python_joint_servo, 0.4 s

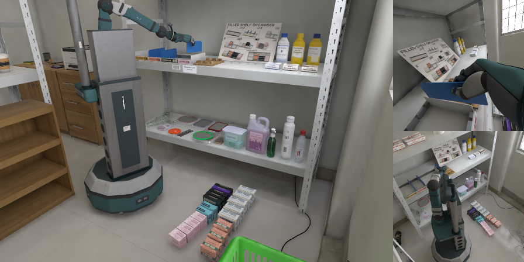R joints 110 2 119 -9 67, -106 -565 1078, 30 -81 -51, -92 -38 6, 0, tips 15 39 124, 23 53 125, 6 52 125. Torso joints 496. Base. Camera -1668 567 1253, 73 -55 -40, -60 -80 -1
arm.servo_j([1.917, 0.032, 2.084, -0.164, 1.178])
arm.gripper.move(0.000)
arm.move_thumb(0.015, 0.039, 0.124)
arm.move_index(0.023, 0.053, 0.125)
arm.move_middle(0.006, 0.052, 0.125)
torso.move(0.496)
base.move(0.000, 0.000, 0.000)

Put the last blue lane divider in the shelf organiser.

arm.servo_j([1.922, 0.034, 2.082, -0.164, 1.178])
arm.move_thumb(0.016, 0.050, 0.120)
arm.move_index(0.023, 0.047, 0.123)
arm.move_middle(0.006, 0.046, 0.122)
base.move(0.084, 0.001, 0.021)
